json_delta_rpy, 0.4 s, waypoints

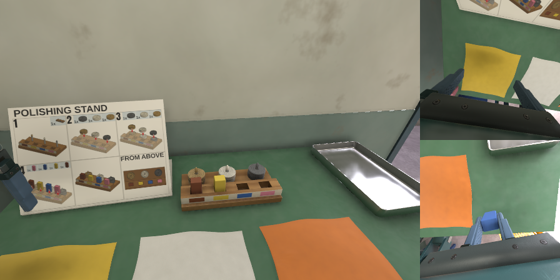R 233 -507 131, 19 3 -98, 17 -99 1, 32. L 368 333 209, -1 0 -100, 1 -100 0, 110. Base. Head -6 31. Camera 119 -9 467, 85 -9 -52, -10 -99 0

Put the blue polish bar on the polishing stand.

{"right": {"position": {"x": 106.7, "y": 127.7, "z": -1.4}, "rotation": {"roll": 0.0, "pitch": -0.6, "yaw": -3.3}, "grip": 0.23}, "left": {"position": {"x": 0.0, "y": -0.2, "z": -0.2}}, "base": {"forward": -0.2, "left": 0.0, "turn_left": 0.0}, "head": {"pan": 0.0, "tilt": 0.1}}
